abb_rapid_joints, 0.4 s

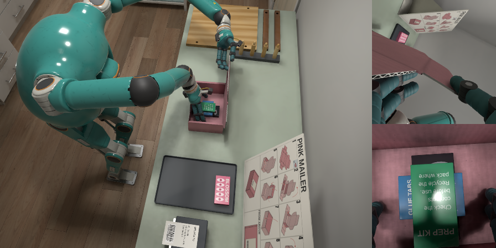R joints 127 32 -117 95 -100 51 5, 546 -9 18, 37 -2 -93, 1 -100 3, 126, tips 0 -76 144, 12 74 147, -12 76 146. L joints 95 66 -81 78 10 46 -81, 627 80 231, 19 -98 -10, 40 -1 92, 41, tips 0 30 145, 12 -28 147, -12 -28 146. Torso joints 422. Base. Camera 608 -722 1095, -10 50 -86, 99 15 -3
T_ROB_R: MoveAbsJ [126.7,31.6,-116.7,95.4,-99.6,51.1,5.2], vmax, fine, tool0;
T_ROB_R: g_MoveTo 126.1;
T_ROB_R: Set_thumb [0.0,-76.0,144.5];
T_ROB_R: Set_index [11.5,73.9,146.5];
T_ROB_R: Set_middle [-11.5,75.6,145.9];
T_ROB_L: MoveAbsJ [94.8,65.6,-81.0,77.7,9.7,45.9,-81.1], vmax, fine, tool0;
T_ROB_L: g_MoveTo 40.7;
T_ROB_L: Set_thumb [0.0,29.7,145.5];
T_ROB_L: Set_index [11.5,-28.5,146.7];
T_ROB_L: Set_middle [-11.5,-27.7,146.5];
Set_torso [422.5];
Set_base [0.0,0.0,0.0];

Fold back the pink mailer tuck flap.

T_ROB_R: MoveAbsJ [125.9,31.5,-117.0,95.1,-100.1,50.3,5.2], vmax, fine, tool0;
T_ROB_R: g_MoveTo 118.7;
T_ROB_R: Set_thumb [0.0,-75.4,145.5];
T_ROB_R: Set_index [11.5,73.8,146.8];
T_ROB_R: Set_middle [-11.5,67.9,148.6];
T_ROB_L: MoveAbsJ [88.9,65.3,-75.3,80.0,5.4,44.1,-104.0], vmax, fine, tool0;
T_ROB_L: g_MoveTo 39.8;
T_ROB_L: Set_thumb [0.0,29.3,145.7];
T_ROB_L: Set_index [11.5,-27.4,146.7];
T_ROB_L: Set_middle [-11.5,-27.4,146.4];
Set_base [-0.1,0.1,0.0];
